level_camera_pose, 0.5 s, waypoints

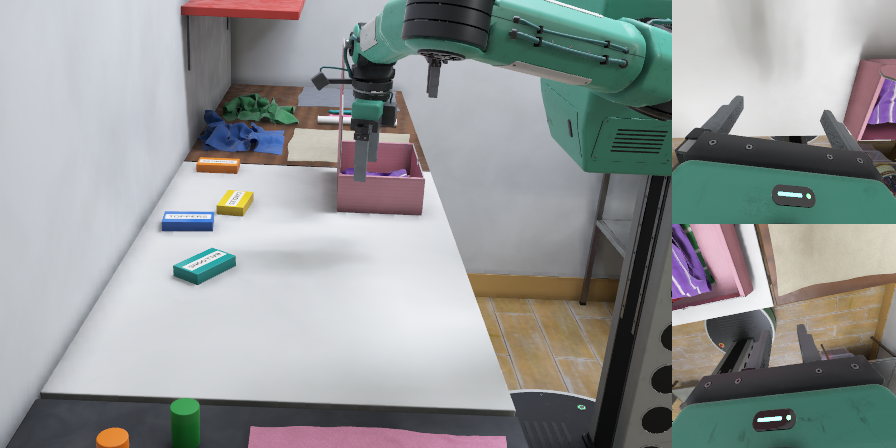R 245 379 1793, 0 100 0, 2 0 100, 36. L 71 408 1288, -2 100 0, 21 1 98, 110. Base. Camera 570, 2 38 93, 100 -4 0
R561595698500600500502500600036 L518602572498600500521501598110 B500500500

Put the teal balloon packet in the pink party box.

L481608548500600499546501589110
